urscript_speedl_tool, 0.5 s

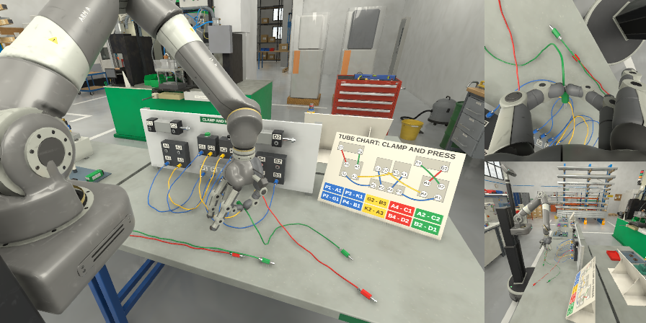R -4 452 578, -2 100 -1, -87 -3 -48, 2, tips 0 -14 158, 30 108 171, 0 11 161, -30 94 176. Base. Camera 1392, -1 45 89, 100 2 0

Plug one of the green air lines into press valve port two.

speedl(in_tool([-0.111, -0.203, -0.040, 0.02, -0.02, 1.15]), a=5)
rq_move(255)
set_thumb([0.000, 0.000, 0.000])
set_index([0.000, 0.000, 0.000])
set_middle([0.000, 0.000, 0.000])
set_ring([0.000, 0.000, 0.000])
set_base([0.000, 0.000, 0.000])
